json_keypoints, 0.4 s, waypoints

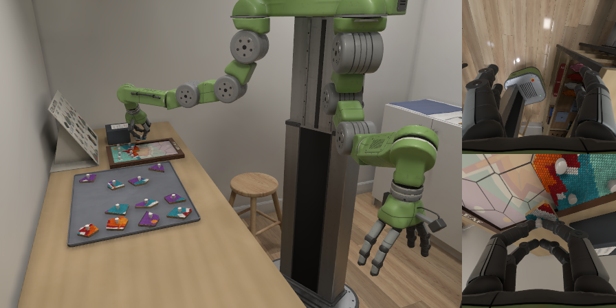R 199 -786 72, -38 -32 -87, 65 -76 -1, 8, tips 18 -12 147, 18 12 147, -18 7 144, -18 -7 144. L 336 463 97, 0 0 -100, 93 -36 0, 126, tips 18 74 147, 18 -74 147, -18 -74 147, -18 74 147. Base. Camera 1050 674 601, -66 -66 -37, -71 71 -1
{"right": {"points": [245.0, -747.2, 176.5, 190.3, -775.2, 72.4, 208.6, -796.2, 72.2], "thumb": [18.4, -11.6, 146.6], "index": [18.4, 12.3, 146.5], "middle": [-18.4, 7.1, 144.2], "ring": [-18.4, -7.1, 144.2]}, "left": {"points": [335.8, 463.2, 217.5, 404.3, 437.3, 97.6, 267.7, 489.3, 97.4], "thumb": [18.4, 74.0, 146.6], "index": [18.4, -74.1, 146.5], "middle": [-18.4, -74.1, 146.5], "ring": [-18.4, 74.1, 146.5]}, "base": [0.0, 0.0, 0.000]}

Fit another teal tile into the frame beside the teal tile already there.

{"right": {"points": [243.0, -749.8, 163.0, 190.2, -780.0, 59.1, 202.9, -795.5, 59.1], "thumb": [18.4, -7.4, 145.1], "index": [18.4, 5.5, 144.0], "middle": [-18.4, 6.3, 143.8], "ring": [-18.4, -5.7, 143.6]}, "left": {"points": [335.9, 463.6, 217.3, 404.3, 437.5, 97.3, 267.8, 489.5, 97.2]}, "base": [0.1, 0.0, 0.000]}
